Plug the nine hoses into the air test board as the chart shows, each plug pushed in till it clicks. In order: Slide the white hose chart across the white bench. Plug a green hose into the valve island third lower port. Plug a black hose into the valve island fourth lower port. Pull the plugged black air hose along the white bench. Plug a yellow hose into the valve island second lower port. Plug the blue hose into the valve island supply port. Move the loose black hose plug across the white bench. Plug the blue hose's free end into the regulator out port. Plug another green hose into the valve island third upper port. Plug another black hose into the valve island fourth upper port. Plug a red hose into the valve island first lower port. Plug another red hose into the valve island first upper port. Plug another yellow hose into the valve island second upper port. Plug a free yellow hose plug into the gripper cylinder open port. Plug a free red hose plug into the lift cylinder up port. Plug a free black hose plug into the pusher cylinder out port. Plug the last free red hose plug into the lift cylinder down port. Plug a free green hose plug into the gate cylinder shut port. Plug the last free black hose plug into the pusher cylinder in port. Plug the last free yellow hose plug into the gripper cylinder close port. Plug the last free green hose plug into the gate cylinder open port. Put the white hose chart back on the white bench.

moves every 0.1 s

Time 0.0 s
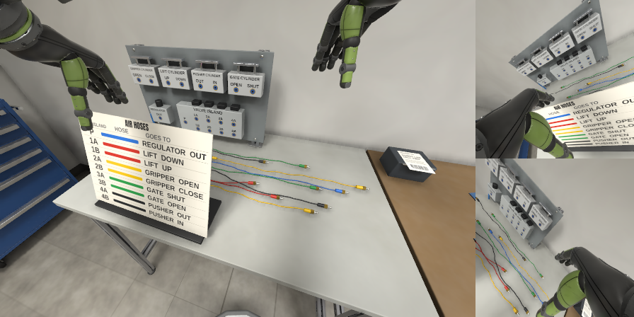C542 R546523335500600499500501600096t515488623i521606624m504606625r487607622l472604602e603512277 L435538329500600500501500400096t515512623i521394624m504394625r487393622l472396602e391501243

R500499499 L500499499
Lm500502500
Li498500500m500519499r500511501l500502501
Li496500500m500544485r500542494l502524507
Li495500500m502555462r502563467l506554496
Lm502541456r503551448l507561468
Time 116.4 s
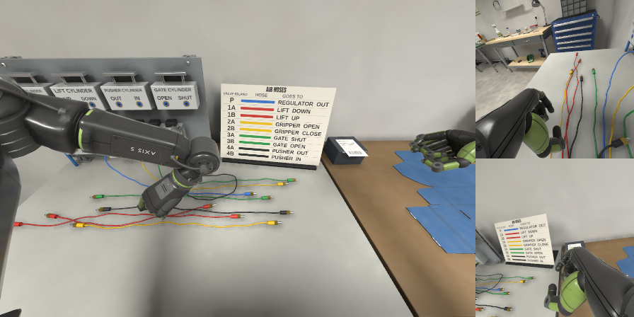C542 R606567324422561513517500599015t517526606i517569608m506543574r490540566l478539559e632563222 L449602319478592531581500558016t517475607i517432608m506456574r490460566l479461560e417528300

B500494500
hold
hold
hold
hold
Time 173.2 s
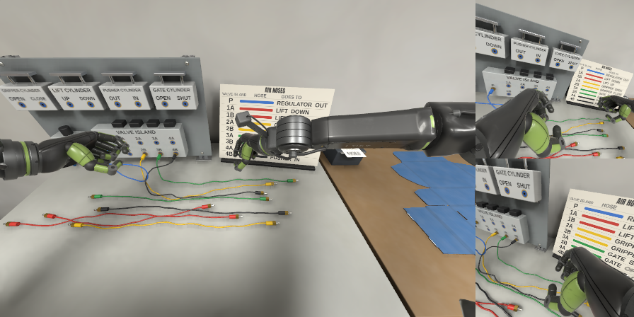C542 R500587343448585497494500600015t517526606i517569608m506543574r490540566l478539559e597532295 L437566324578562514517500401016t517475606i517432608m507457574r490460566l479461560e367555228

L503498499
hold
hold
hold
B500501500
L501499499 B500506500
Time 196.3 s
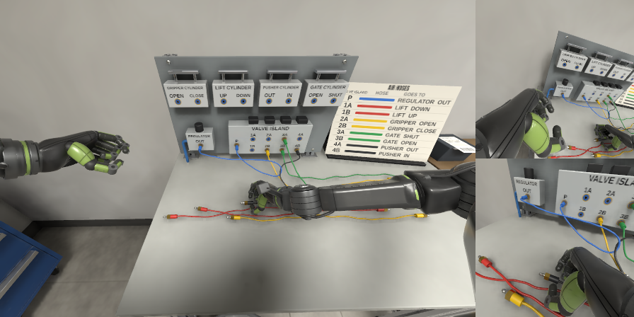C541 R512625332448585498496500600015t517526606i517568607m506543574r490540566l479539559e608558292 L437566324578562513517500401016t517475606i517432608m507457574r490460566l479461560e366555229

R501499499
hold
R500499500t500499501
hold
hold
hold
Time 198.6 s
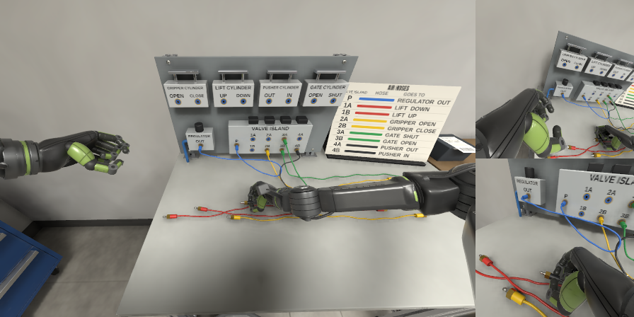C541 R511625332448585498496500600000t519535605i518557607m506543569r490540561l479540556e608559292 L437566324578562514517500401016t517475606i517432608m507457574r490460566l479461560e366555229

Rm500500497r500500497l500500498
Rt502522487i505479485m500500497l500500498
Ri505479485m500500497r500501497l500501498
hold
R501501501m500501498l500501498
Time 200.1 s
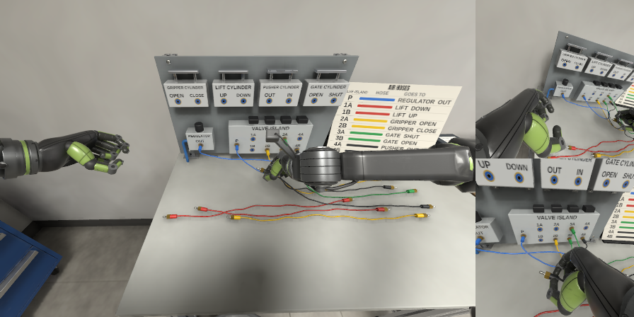C542 R526593339452585522547504588000t518536606i518557609m506545563r490542556l478541551e610542287 L437566324578561513517500401016t517475606i517432608m507457574r490460566l479461560e366555228

R541466519498524502500e506482488
R543476521498524502500
R546488522498525501500
R547497524499525501500
R545505524499525502500
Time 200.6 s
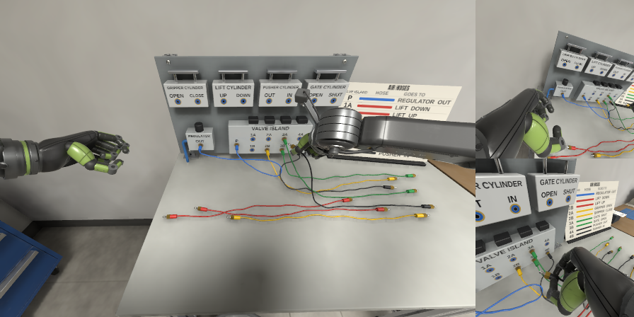C541 R550583352463585539581509557000t518536606i518557609m506545563r490542556l478541551e614538283 L437566324578562513517500401016t517475606i517432608m507457574r490460566l479461560e366555228

R537511524499525502500
R525513523500524502500
R512516522500524502500e478502522
R503517521500523502500
R499516518500520501500
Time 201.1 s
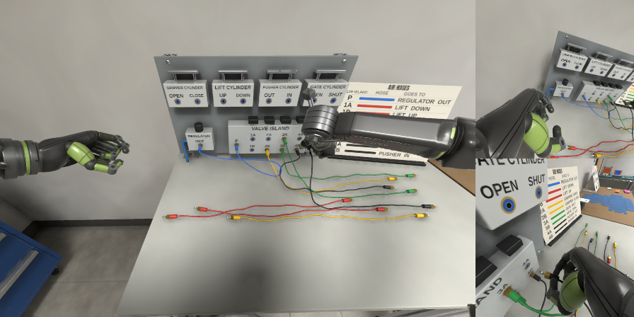C542 R562591365481584551598513515000t518536606i518557609m506545563r490542556l478541551e606541291 L437566324578562514517500401016t517475606i517432608m507457574r490460566l479461560e366555228

R499513513500516501500
R500506506500509501500
hold
R501499499
hold
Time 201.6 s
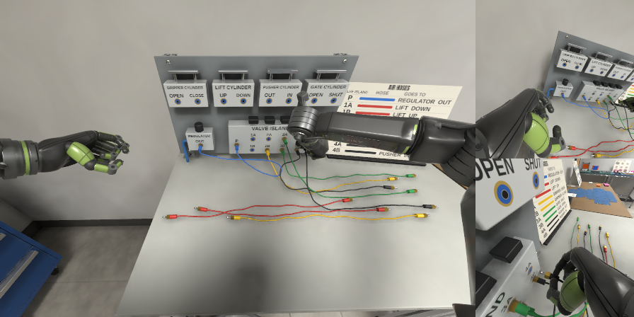C542 R562595369488584553599514500000t518536606i518557609m506545563r490542556l478541551e600542296 L437566323578562513517500401016t517475606i517432608m507457574r490460566l479461560e366555228

hold
hold
R500499500
hold
hold
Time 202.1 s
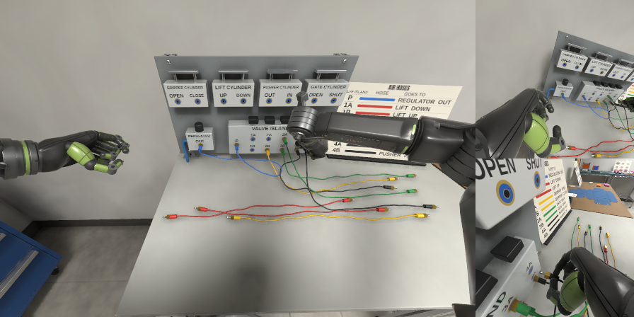C542 R562595369488584553599514500000t518536606i518557609m506545563r490542556l478541551e600542296 L437566324578562513517500401016t517475606i517432608m507457574r490460566l479461560e366555228

hold
hold
hold
hold
R500499501
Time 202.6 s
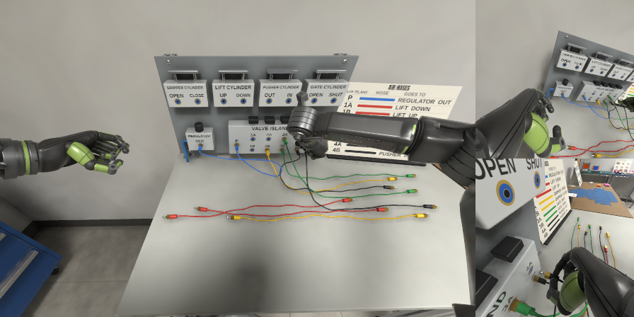C542 R562595369488584553599514501000t518536606i518557609m506545563r490542556l478541551e600542296 L437566324578562513517500401016t517475606i517432608m507457574r490460566l479461560e366555228

R500500503
R500500504
R500500505
R500499505
R501499506
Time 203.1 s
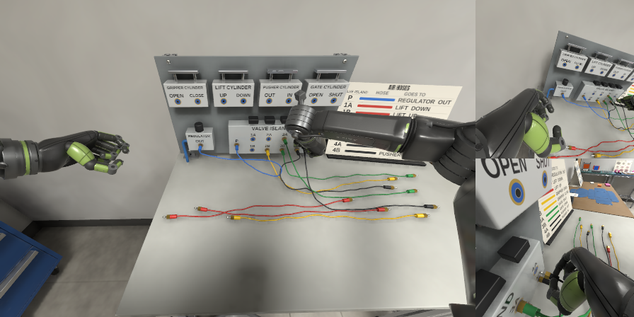C542 R561595372488584553599514501000t518536606i518557609m506545563r490542556l478541551e598543297 L437566324578562513517500401016t517475606i517432608m507457574r490460566l479461560e366555228

R501499506
R500499506
R500499504
R501498502
R501497502
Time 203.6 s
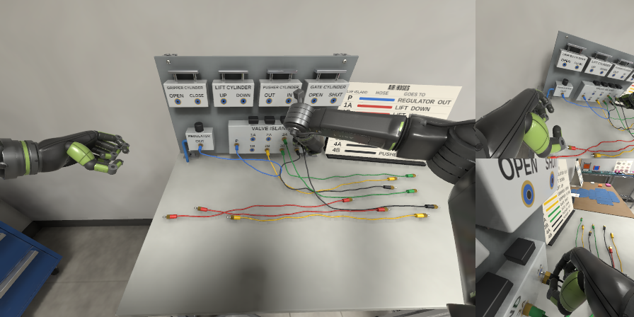C541 R561595375488584553599514500000t518536606i518557609m506545563r490542556l478541551e596543298 L437566324578562513517500401016t517475606i517432608m507457574r490460566l479461560e366555228

R501496502
R501496503
R501496503
R501497502501500500500
hold
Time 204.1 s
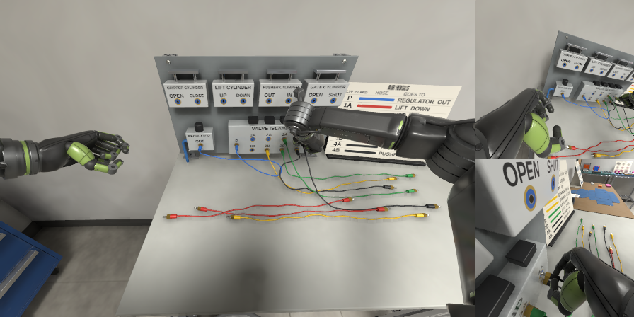C541 R561594375488584553599514500000t517536606i518557609m506545563r490542556l478541551e596543299 L437566324578562514517500401016t517475606i517432608m507457574r490460566l479461560e366555229

hold
hold
hold
R499497505
R498497508
R498497508
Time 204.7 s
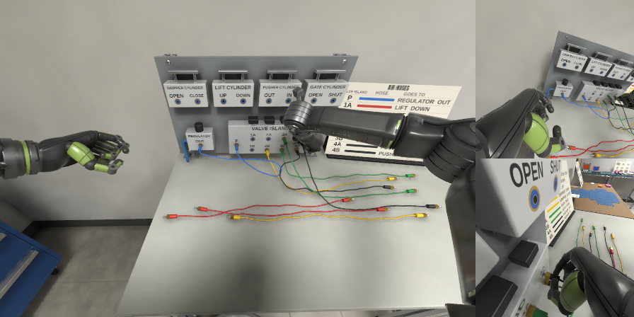C541 R561594377488584553599514500000t517536606i518557609m506545563r490542556l478541551e595543299 L437566324578562514517500401016t517475606i517432608m507457574r490460566l479461560e366555229

R497497510
R496498512
R496497512
R496497511
hold
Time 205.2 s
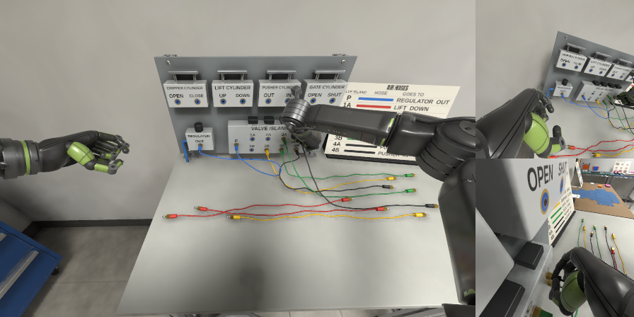C541 R561594379488584553599514499000t515537606i518558609m506545563r490542556l478541551e593543301 L437566324578562514517500401016t517475606i517432608m507457574r490460566l479461560e366555229

hold
hold
R498498504
R499498501
R500499499
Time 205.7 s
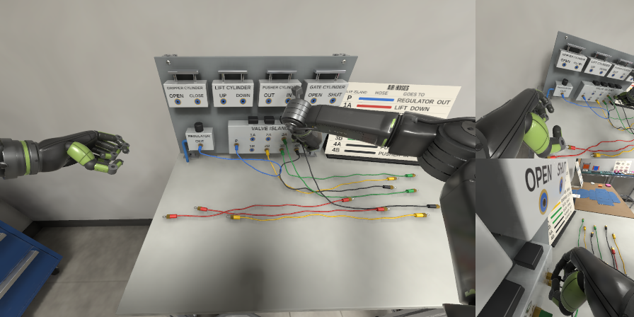C541 R561594379488584553599514500000t515537606i518558609m506545563r490542556l478541551e594543300 L437566324578562514517500401016t517475606i517432608m507457574r490460566l479461560e366555229

R500499497
R500499497
hold
hold
hold
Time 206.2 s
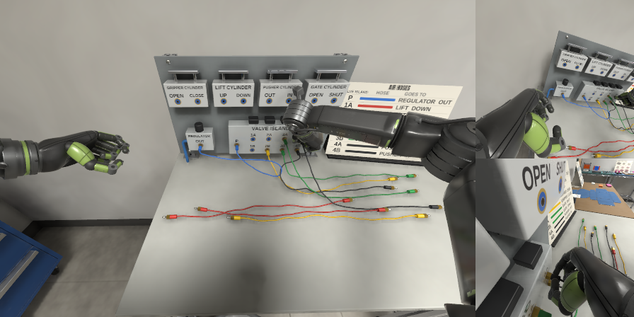C542 R561594378488584553599514500000t516537606i518557609m506545563r490542556l478541551e595543299 L437566323578562513517500401016t517475606i517432608m507457574r490460566l479461560e366555228

hold
hold
hold
hold
hold
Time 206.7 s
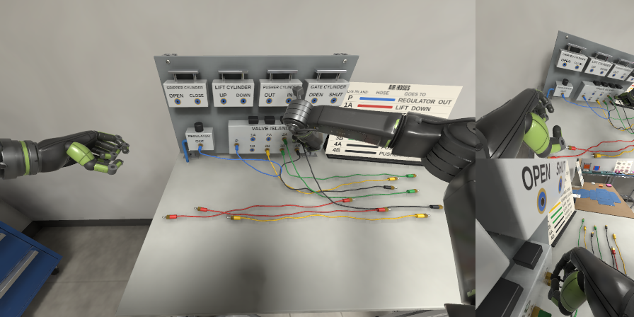C542 R561594378488584553599514500000t516537606i518557609m506545563r490542556l478541551e595543299 L437566323578562513517500401016t517475606i517432608m507457574r490460566l479461560e366555228

Rt504521485i505478483r499501500
Rt502511494i503488493r500501500
Rt500499500i500500501r500499500
Rt499498500i498502500r500499500
Rt498495501i495504499
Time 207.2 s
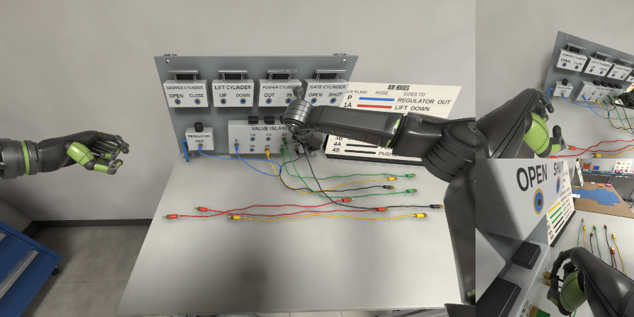C541 R561594378488584553599514500002t517535606i520559611m506545563r490542556l478541551e595543299 L437566323578562514517500401016t517475606i517432608m507457574r490460566l479461560e366555228

Rt499489500i498511498m500499503r500499502l500499501
R501499498t500490501i498512497m500498507r500499504l500499503
Rt501494500i498507498m500498507l501497504
Rt501499500i499501499m500499507r500500506l501499505
R502497498i500498500m500500505 L498499499
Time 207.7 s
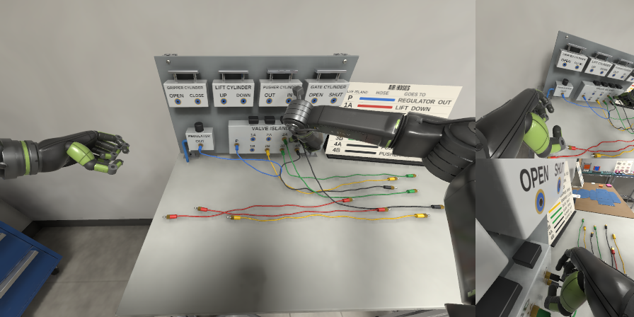C542 R561594377488584553599514501016t517525607i517570607m506543570r490540561l479539555e595543299 L437566323578562513517500401016t517475606i517432608m507457574r490460566l479461560e366555228

R502494498r500500504l500500503 L492499499
R502488492500498500500m500501502 L483499498
R503482483500495499500r500500502l500500502 L474499498
R499479473500491499500 L467499498
R492481465500487499500 L463499498500499500500
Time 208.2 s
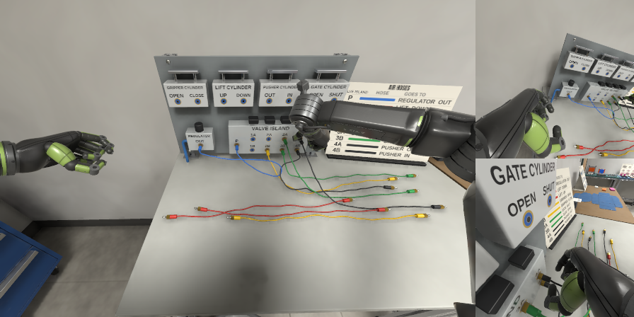C542 R561587370485584552599513508015t517526607i517568608m506544574r490541566l478539559e601539295 L426566323578561513517500401016t517475606i517432608m507457574r490460566l479461560e367554222

R481488464500484499500 L465500498
R468498467500482498500 L470500499
R456508471500481498500e493496504 L480499499
R449513474500481498500 L491499500
R447515475500482498500
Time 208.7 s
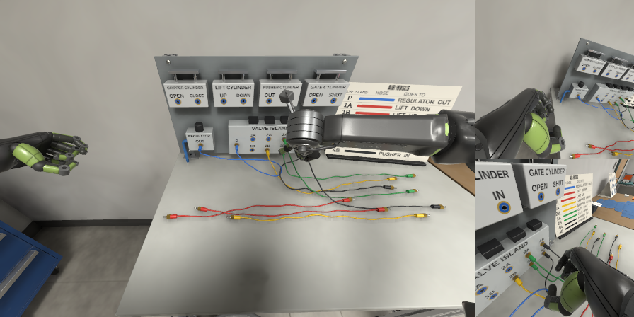C541 R541587353472585545591509540015t517526607i517568608m506544574r490541566l478539559e601537294 L412566323578561514518500402016t517475606i517432608m507457574r490460566l479461560e367554219

R447515475500482499500 L502499499
R448515475501481499500
R448514475501481499500
R447515475501482499500
R447515475501482499500e464504516
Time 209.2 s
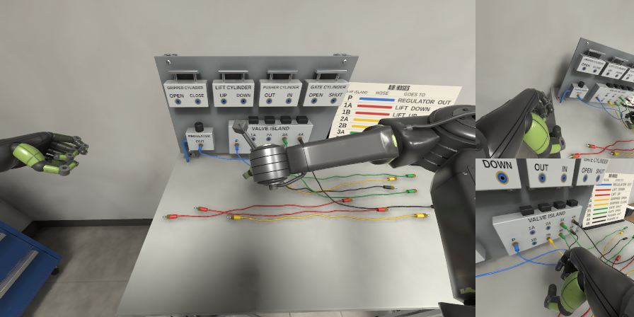C542 R511596340460585535572506569015t517526607i517568608m506544574r490541566l478539559e586540303 L413566323578561514518500402016t517475606i517432608m507457574r490460566l479461560e368554219

R447515475501481499500e463505514
R447514475501481499500e461506512
R449515476501481499500e463509510
R453516477502482499500e466510508
R463520482502482500500e474511505
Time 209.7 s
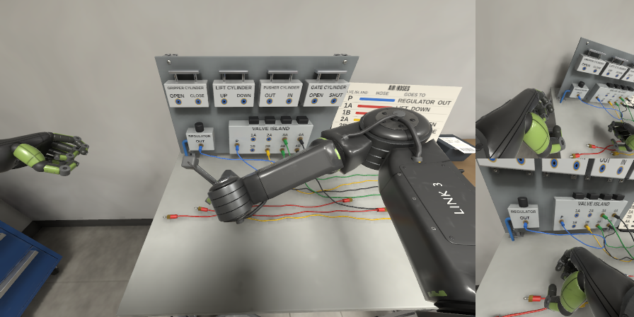C542 R483605327453586521544503590015t517526607i517568608m506544574r490541566l478539559e565544310 L413567323578561514518500402016t517475606i517432608m507457574r490460566l479461560e368554219

R474524488502482500500
R487525494502483500500
R497524498501485500500
R502516500501490500500
R502506500
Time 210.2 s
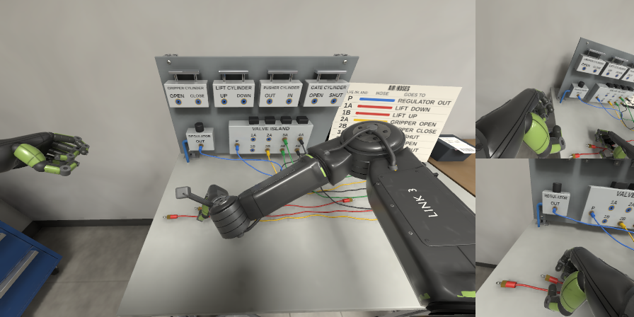C542 R475618323449585509517500599015t517526607i517568608m506544574r490541566l478539559e564550310 L413567323578561514518500402016t517475606i517432608m507457574r490460566l479461560e368554219

hold
hold
hold
hold
hold
R502499499
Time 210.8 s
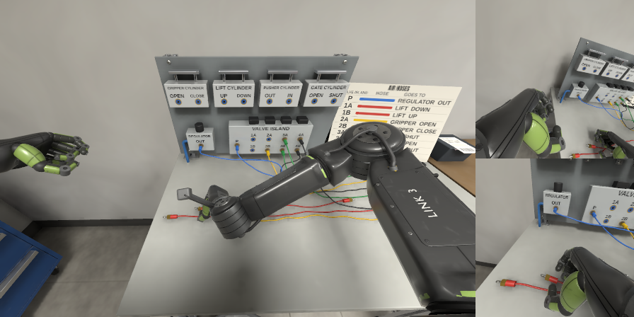C542 R475618323449585509517500599015t517526607i517568608m506544574r490541566l478539559e564551311 L413567323578561514518500402016t517475606i517432608m507457574r490460566l479461560e368554219

hold
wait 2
R501500500
R501502501
R501503502
R500503502
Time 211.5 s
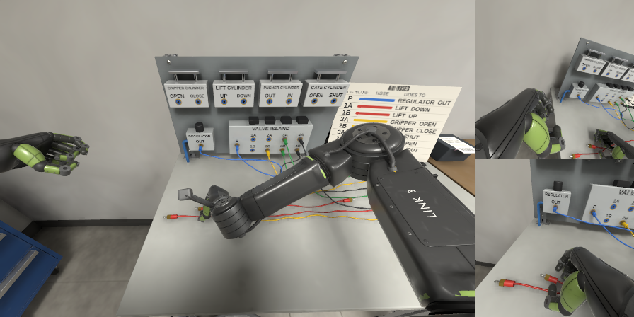C542 R475619324449585509517500599015t517526607i517568608m506544574r490541566l478539559e565551311 L413567323578561514518500402016t517475606i517432608m507457574r490460566l479461560e368554219

R500503502
R500503502
R501503502
R501503502
R501503501
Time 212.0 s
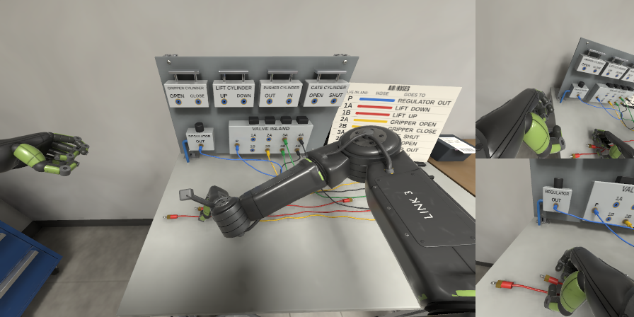C542 R475621325449585509517500599015t517526607i517568608m506544574r490541566l478539559e564553311 L413567323578561514518500402016t517475606i517432608m507457574r490460566l479461560e368554219

R501504500
R501504499
R501504499
R501504499
R501504499
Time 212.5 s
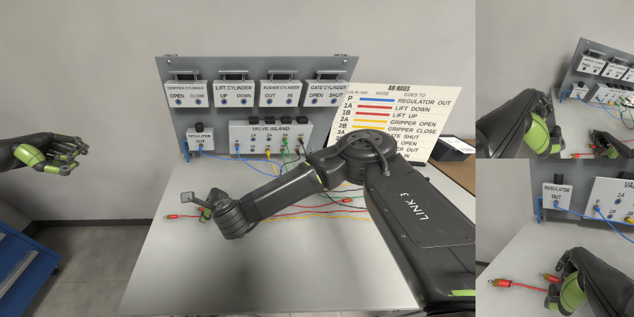C542 R475624325449585509517500599015t517526607i517568608m506544574r490541566l478539559e564555311 L413567323578561514518500402016t517475606i517432608m507457574r490460566l479461560e368554219

R501504499
R501504499
R501504499
R501499500
R501498500
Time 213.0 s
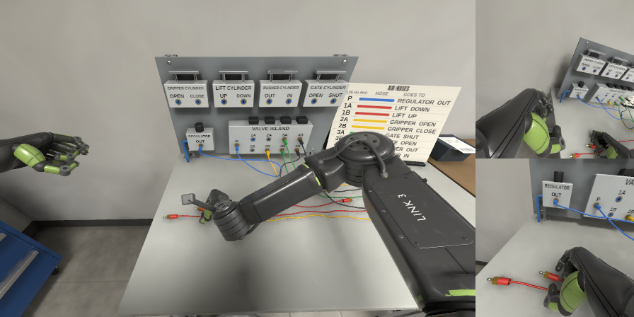C541 R475625326448585508517500599015t518526606i517568608m506544574r490541566l478539559e564556311 L413567323578561514518500402016t517475606i517432608m507457574r490460566l479461560e368554219

hold
hold
hold
hold
R500502500t500505500i500495500
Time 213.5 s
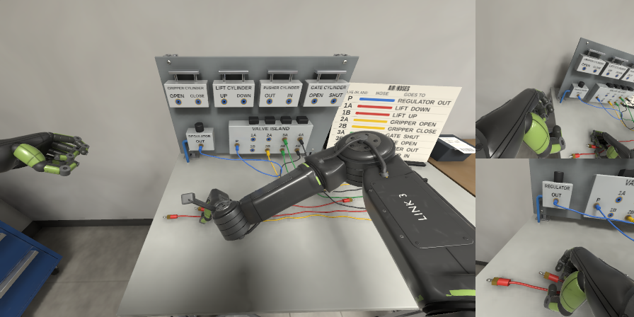C542 R475625326449585509517500599015t517526606i517568608m506544574r490541566l478539559e564556311 L413567323578561514518500402016t517475606i517432608m507457574r490460566l479461560e368554219

R500504501
R500504501
Rt499501500i500498499
Rt500508497i502492496m500500498r500500498l501500498
Rt499503499i501494498m500500499r500500499l501500500
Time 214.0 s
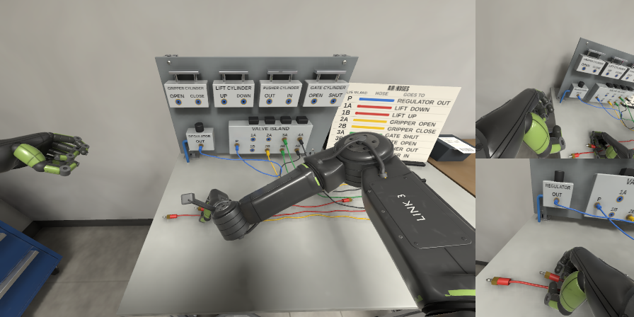C541 R474626326448585508516500599008t518530605i518562606m506544574r490541566l479539559e564556311 L413567323578561514518500402016t517475606i517432608m507457574r490460566l479461560e368554219

Rt500511496i502488495m500500497r500500497l500500498
Rt499498503i499505503m500500501r500500501l500500501
Rt499499502i500501502
Rt500508498i501492497m499500500r499500500l501500500
Rt501517492i503482490m500500497r500500497l500500497
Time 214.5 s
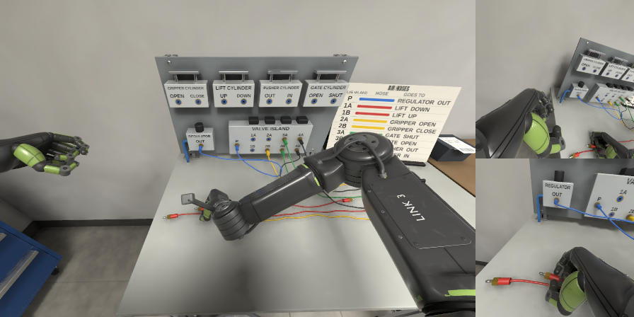C541 R474626326448585509517500599002t519534604i519558606m506544573r490541565l479539559e564556311 L413567323578561514518500402016t517475606i517432608m507457574r490460566l479461560e368554219

Rt502521489i505481487l501500497
Rt502521488i505480487m500500497r500500497
Rm500500497r500500497l501501498
Rt502522487i505479486m500500497l500500498
Ri505479485m500500497r500500497l500500498
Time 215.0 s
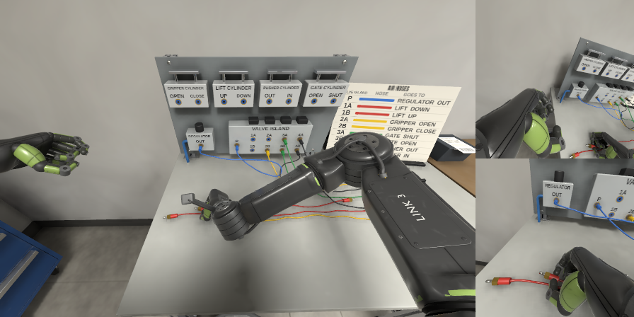C541 R474626326448585509517500599000t519535606i518557608m506544568r490540560l479540555e564556311 L413567323578561514518500402016t517475606i517432608m507457574r490460566l479461560e368554219

Rt502523486m500500497r500501497l500500498
hold
Ri505478484m500500497r500501498l500501498
R501501501
R501498501
